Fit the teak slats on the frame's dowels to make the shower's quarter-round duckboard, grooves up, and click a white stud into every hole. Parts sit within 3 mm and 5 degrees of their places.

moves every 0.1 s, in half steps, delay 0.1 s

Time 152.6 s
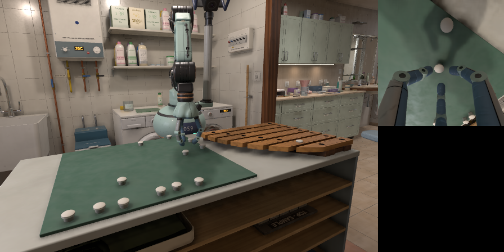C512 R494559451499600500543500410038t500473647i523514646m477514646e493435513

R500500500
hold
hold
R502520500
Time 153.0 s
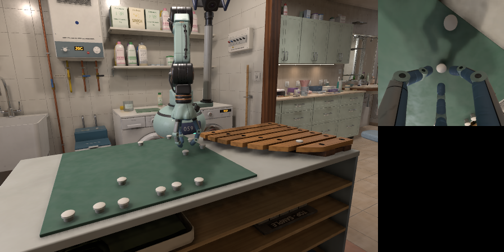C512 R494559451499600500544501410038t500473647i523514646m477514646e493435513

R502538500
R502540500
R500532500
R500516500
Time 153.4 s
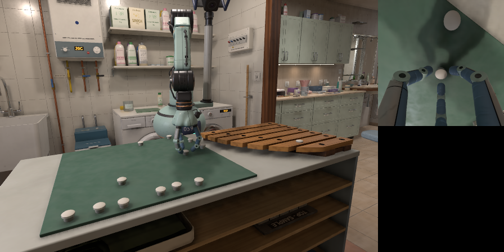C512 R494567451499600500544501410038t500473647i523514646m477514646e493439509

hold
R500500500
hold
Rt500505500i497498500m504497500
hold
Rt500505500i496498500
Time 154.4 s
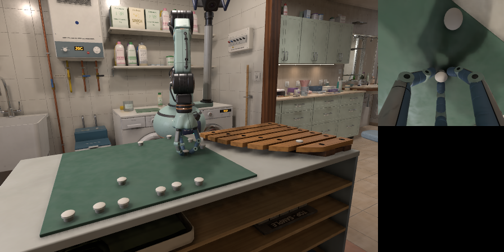C512 R494568451499600500544501410025t500480647i519511646m482510647e493440509

Rt500503499i497498499m503498499
Rt500508496i490494495m511494495
Rt500513493i483490490m517490490
Rt500515492i482489489m519489488
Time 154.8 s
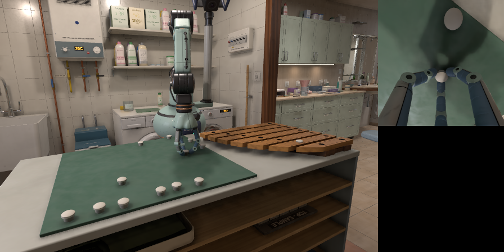C512 R494568451499600500544501410021t500483647i517510646m484510647e493440509

Rt500514493
Rm518490490
Rm517490490
hold
hold
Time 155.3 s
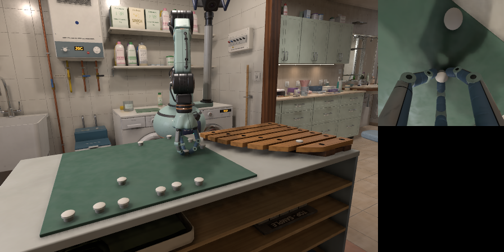C512 R494568451499600500544501410020t500483646i517510646m485509646e493440509

R500476500
R504452501
R519434505
R540432513
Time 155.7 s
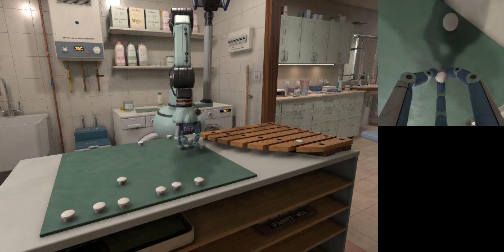C512 R496559451499600500544500410020t500483646i517510646m485509646e494435513

R566450519
R587474523
R601490525
R601500527
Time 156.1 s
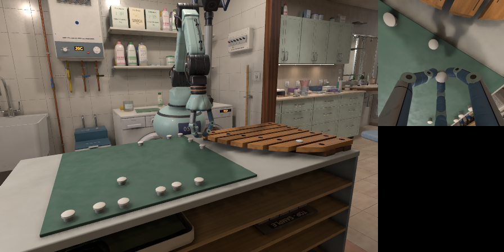C512 R511552455499600500544500410020t500483646i517510646m485509646e500430518

R601502527
R603500527
R601500527
R603502527
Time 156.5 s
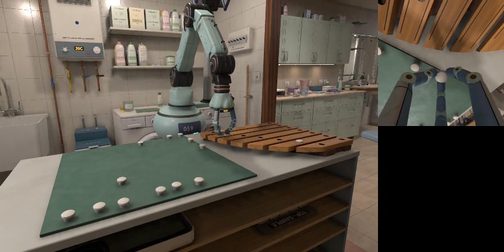C512 R536552462499600500544501410020t500483646i517510646m485509646e513430522

R601502527
R601502527
R601500527
R603500527
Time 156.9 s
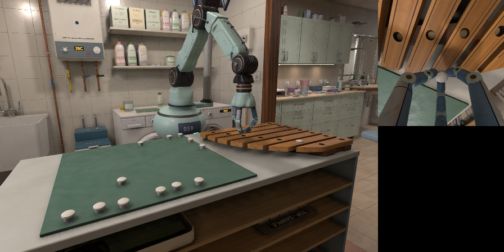C512 R557552468498600500544501410020t500483646i517510646m485509646e523433524

R603500529
R603500527
R601502527
R601502527
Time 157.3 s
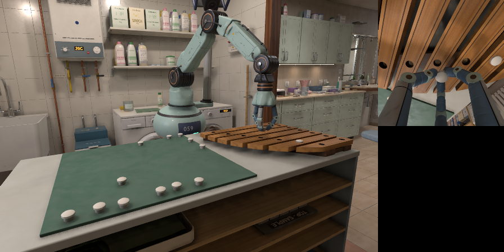C512 R577552473498600500543501410020t500483646i517510646m485509646e532437526

R601500527
R601500527
R601502527
R601502527
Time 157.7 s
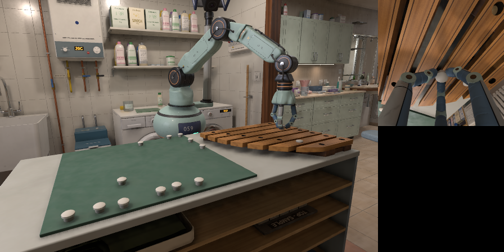C512 R599552479498600500544501410020t500483646i517510646m485509646e543444529

R599500527500500498500
R599502529
R601508529
R597514526
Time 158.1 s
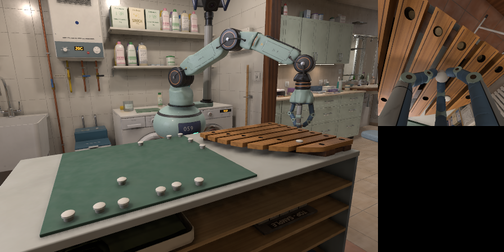C512 R624553486498600500543501410020t500483646i517510646m485509646e557460532

R578518519
R553516513
R525508506
R510502502i481490489m517491490
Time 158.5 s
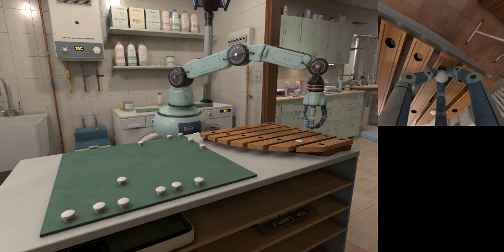C512 R636556489498600500543501410020t500483646i517510646m485509646e564475534

hold
hold
hold
R498512500
R496522499
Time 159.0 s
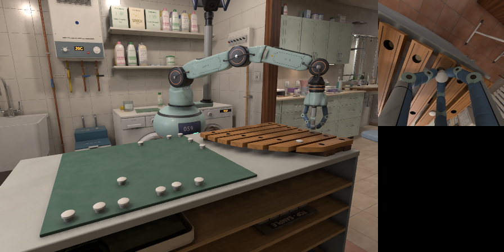C512 R636556489499600500543500410020t500484646i516510646m484509646e565475534

R496522499
R498516500
R500510500
hold
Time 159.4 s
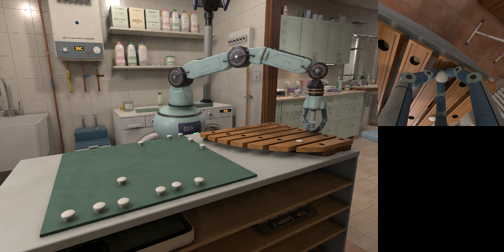C512 R636560489499600500543500410020t500484646i516510646m484509646e565476533

hold
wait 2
Rt500507497i490494495m509495496
Rt500500499i499500500m501500500
Rt500498500i502501500m498501500
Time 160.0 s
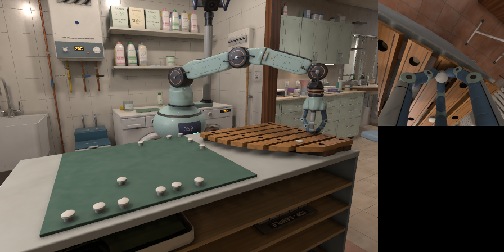C512 R636561489499600500543500410021t500483646i517510646m484509646e565476533

Rt500496500i503502500m497502500
Rt500496500i503502500m497502500
hold
Ri502501500m498501500
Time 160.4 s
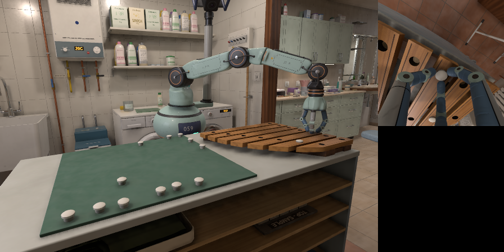C512 R636561489499600500543500410029t500478646i520512646m481511646e565476533

hold
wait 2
R500492498
R503476496498500500500
R506472487494500497500t500499500i500499500
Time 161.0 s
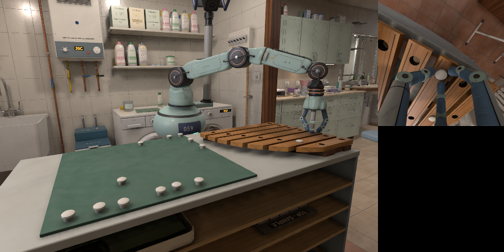C512 R636560489499600500543500410031t500478646i521513646m480512646e565476533

R513486474487500492500t500498500
R513506472487500492500m499500500
R509522483492500497500
R505532493
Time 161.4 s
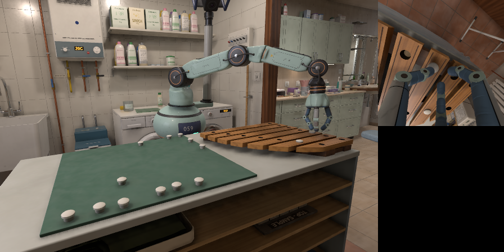C512 R638558484503600493543492410032t500476646i521512646m479512646e564474533

R502536498t500499501i500500501
R502540498
R503538496498500500500
Rt500495505
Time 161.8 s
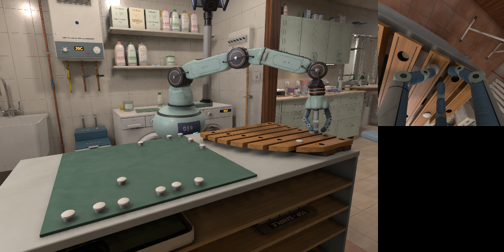C512 R638560484503600493544492410030t500480643i521512647m479512646e565477533

Rt500494505
Rt500493506
R505524493t500488506i503502500m497502501
R505502493t500486506m497502500
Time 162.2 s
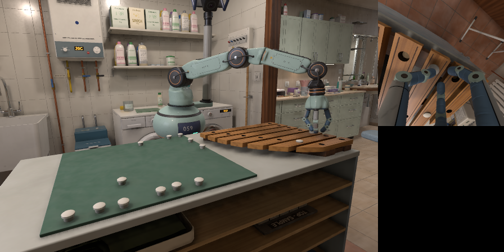C512 R638559484503600493544492410030t500479645i521512647m479512646e565477533

R492482485t500485505
R470464473t500486504m499501500
R446460457t500496500
R428478445500500500500t500505498
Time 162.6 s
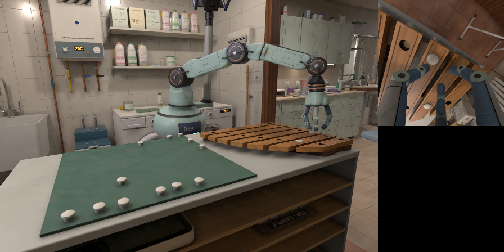C512 R634554480503600492543491410044t500465650i524514647m476514646e562471532

R418494435t500507497
R418500433502500500500t500506498
R420500436
R417500437502500502500
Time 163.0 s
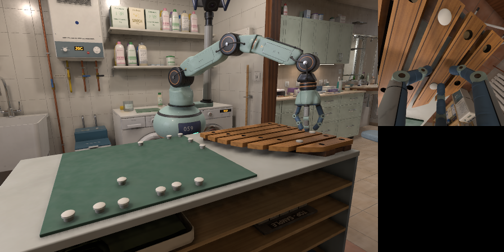C512 R616553466504600493543492410040t500471647i524514647m476514647e553462526

R418498435
R416500435
R416500433
R418500435502500502500
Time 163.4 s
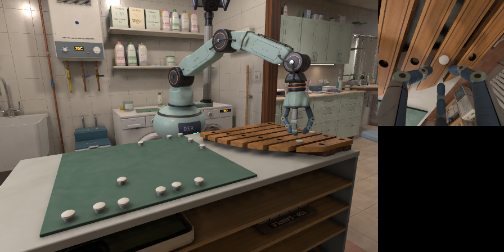C512 R596552451503600494544493410039t500472647i524514647m476514647e542459517

R418500435
R417500437
R416500435500500502500
R418500435502500502500
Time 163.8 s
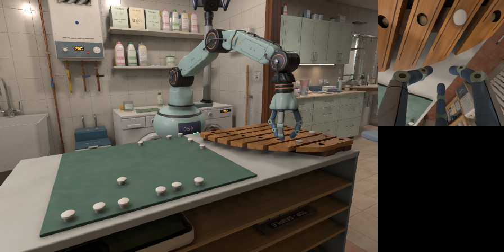C512 R580552438502600494544494410039t500472647i524514647m476514647e535460511

R420500436
R418500435
R417506437500500502500
R419510438502500502500
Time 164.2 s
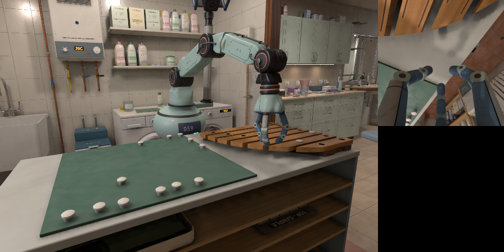C512 R562552424502600496544495410039t500472647i524514647m476514647e527465504

R428514445
R446516458
R469512477
R488506490
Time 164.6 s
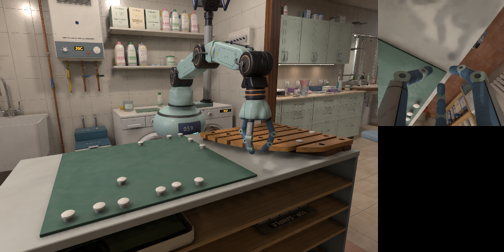C512 R548555414501600497544497410039t500472647i524514647m476514647e519479497

hold
hold
hold
B500499500
B500495500
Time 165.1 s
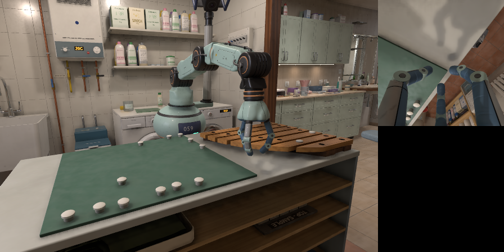C512 R548556413501600496544496410039t500472647i524514647m476514647e519479497

B500490500
B500484500
B501479500
B501474500
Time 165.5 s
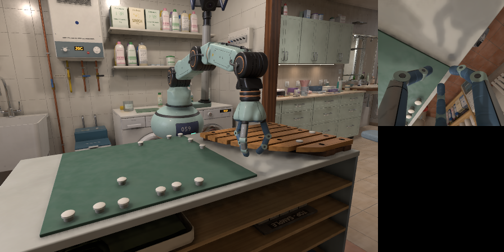C512 R542555410501600496544496410039t500472647i524514647m476514647e513479494

B501471500
B501468500
B501465500
B500464499
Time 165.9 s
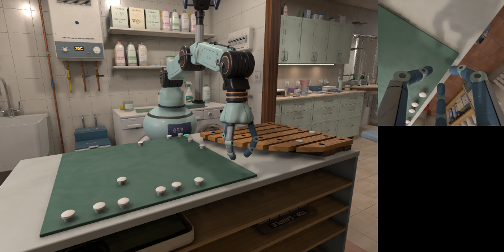C512 R530555404501600496544496410039t500472647i524514647m476514647e501479487

B500464499
B501465500
B501466500
B501468500
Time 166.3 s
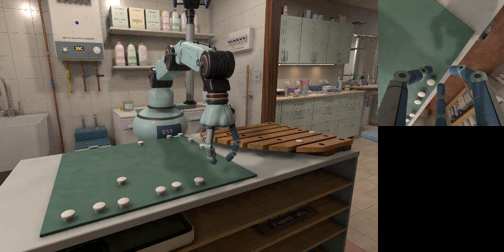C512 R516556397501600496544496410039t500472647i524514647m476514647e487479480

B501470500
B501474500
B500479500
B500485500
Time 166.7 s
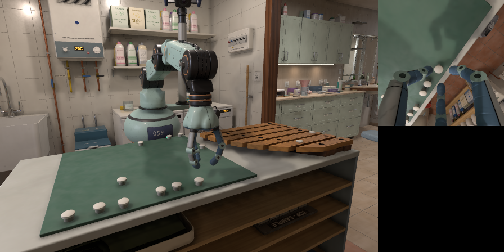C512 R506556392501600496544496410039t500472647i524514647m476514647e478479476

B500490500
B500495500
hold
hold
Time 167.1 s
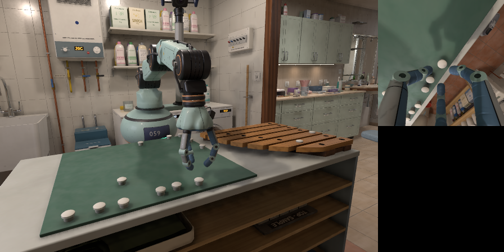C512 R503556390501600496544496410039t500472647i524514647m476514647e474479474

hold
hold
hold
R502518500502500500500
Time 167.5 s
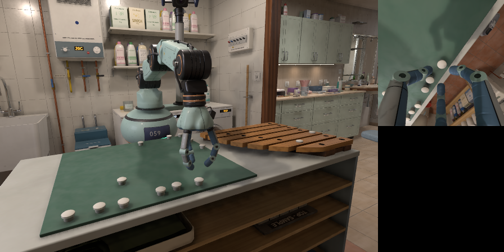C512 R503556391501600496544496410039t500472647i524514647m476514647e474479474

R506534501
R508546499502500500500
R506544499502500500500
R504538501
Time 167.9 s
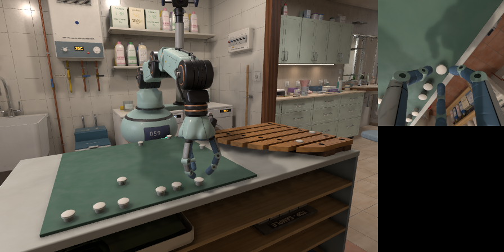C512 R504563391500600498544498410039t500472647i524514647m476514647e475486473

R502528500
hold
R500504498
hold
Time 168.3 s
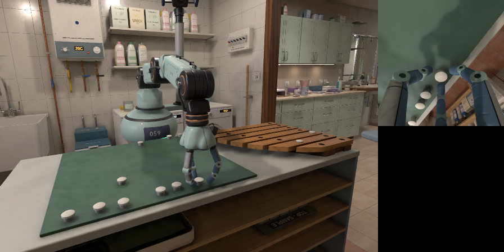C512 R504568391500600498544498410039t500472647i524514647m476514647e475491473

hold
Rt500506500i495497500m504497500
hold
Rt500506500i495497500m504497500
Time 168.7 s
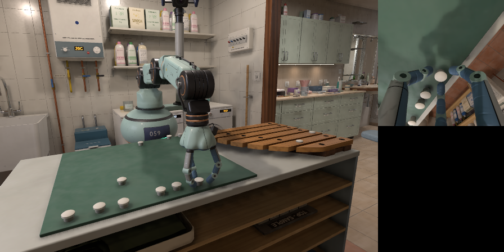C512 R504568391500600498544498410035t500475647i522513647m478513647e475492473

Rt500506500i495497500m505498500
Rt500506500i495497500m505498500
Rt500506500i495497500m505498500
Rt500502499i498499499m501499499
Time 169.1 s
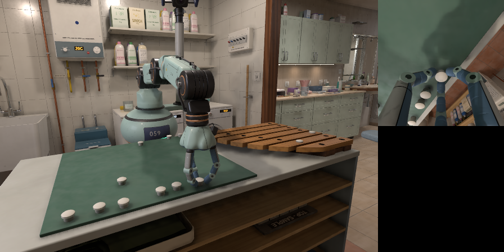C512 R504568391500600498544498410023t500482647i517510648m482511647e475492473

Rt500507497i491495495m508495496
Rt500512493i484491490m515491491
Rt500516492i480488488m520488489
Ri481489489m519489489
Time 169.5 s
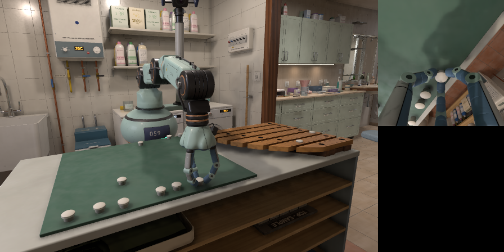C512 R504568391500600498544498410020t500483646i515509646m483510646e475492473

Rt500514493
hold
hold
R500476502
R503450505
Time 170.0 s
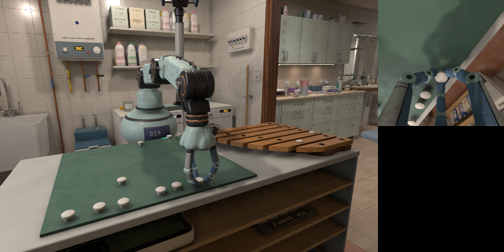C512 R504566391500600498544498410020t500483646i515509646m483510646e475490473

R515432519
R528432537
R547448559
R560474575502500500500
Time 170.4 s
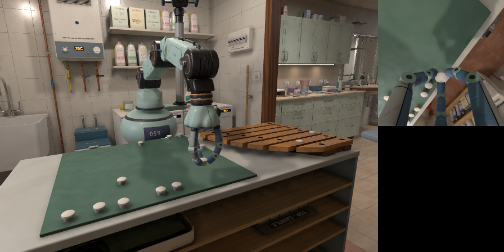C512 R509553396500600498544498410020t500483646i515509646m483510646e476476476

R569492585
R571498587
R569500587
R567500584
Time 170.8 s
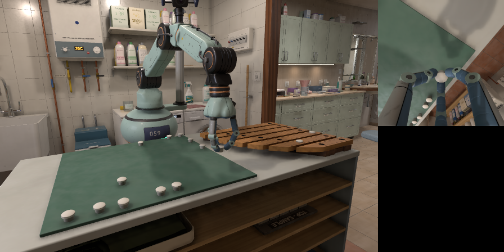C512 R524552414500600498544498410020t500483646i515509646m483510646e483458485

R567500584502500500500
R569500585
R571502587
R571500587
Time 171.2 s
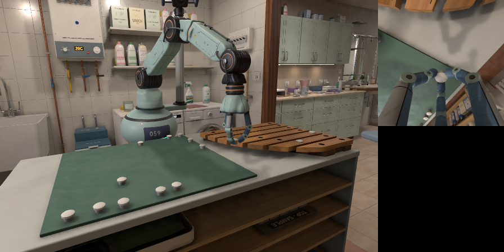C512 R538552433500600498544499410020t500483646i515509646m483510646e490450494

R569500585
R567500584
R569502587
R571500587502500500500
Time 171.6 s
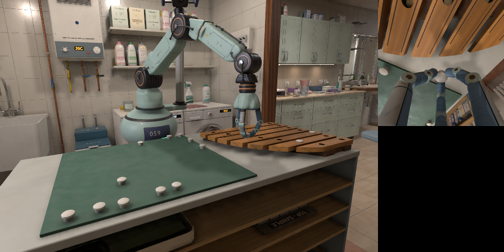C512 R553552452500600498544499410020t500483646i515509646m483510646e498446504

R569500585
R569500587
R567500584
R569500587
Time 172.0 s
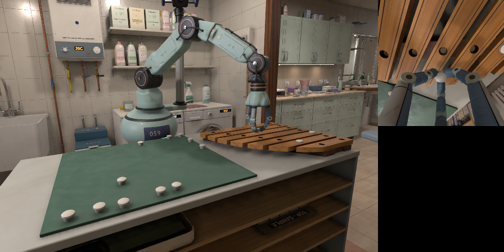C512 R570552473499600499544499410020t500483646i515509646m483510646e507446515

R569502585i481491490
R571502587502500498500
R567500584
R569500587
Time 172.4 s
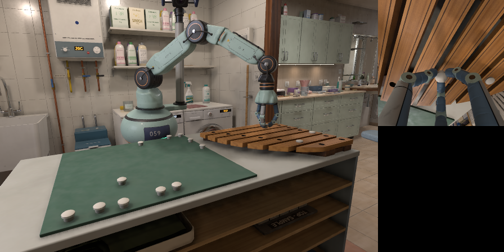C512 R585552491499600499543500410020t500484646i515509646m483510646e515449524

R569500587
R569500587
R569500587
R567502584
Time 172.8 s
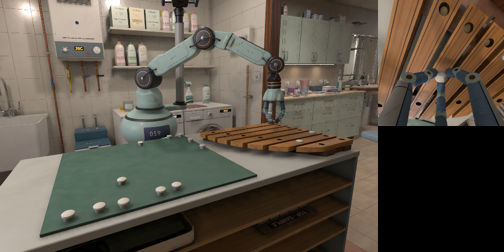C512 R599552508499600499543500410020t500484646i515509646m483510646e521454531

R567508584502500500500
R565514582
R554518566
R537516545
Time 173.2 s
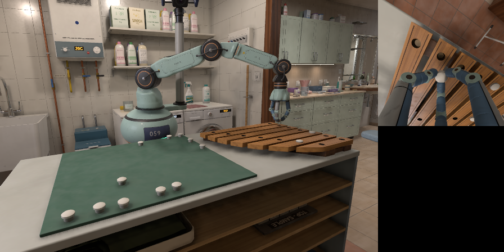C512 R614555527499600500543500410020t500484646i515509646m483510646e531470542

R518510523
hold
hold
hold
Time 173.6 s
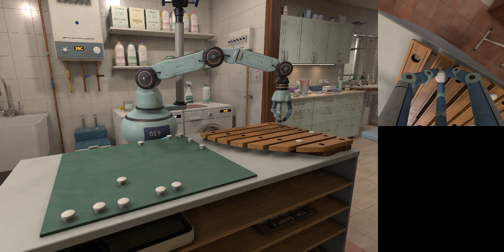C512 R616556530499600500543500410020t500484646i515509646m483510646e533474543

R500500500
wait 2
R498512502
R495524503
R497526504
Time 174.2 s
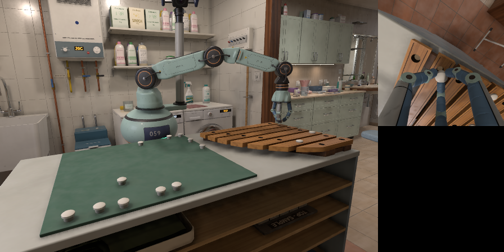C512 R616558530499600500543500410020t500484646i515509646m483510646e533474543

R500520502
R500510500
hold
hold
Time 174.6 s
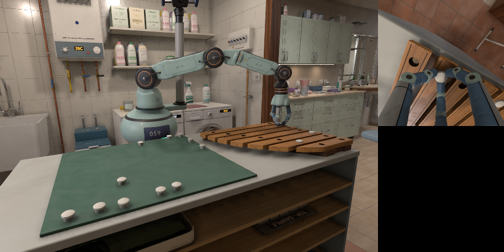C512 R616561531499600500543500410020t500483646i515509646m483510646e533475544

hold
Ri482490490m520489489
hold
hold
Rt500507497i491495496m510494495
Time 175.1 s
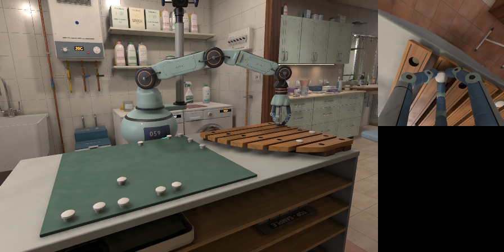C512 R616561531499600500543500410020t500483646i515509646m483510646e533474544

Rt500501500i499500500m500499500
Rt500498500i502501500m498501500
Rt500496500i503502500m497502500
R500502500t500494500i505503500m496502500
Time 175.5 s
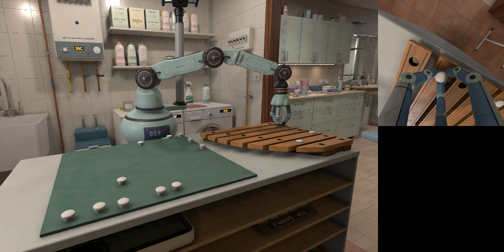C512 R615561531499600500543500410024t500481647i517510647m481511647e533474544

Rt500494500i505503500m496502500
Rt500496500i505502500
Rt500499500i504502500m497502500
hold
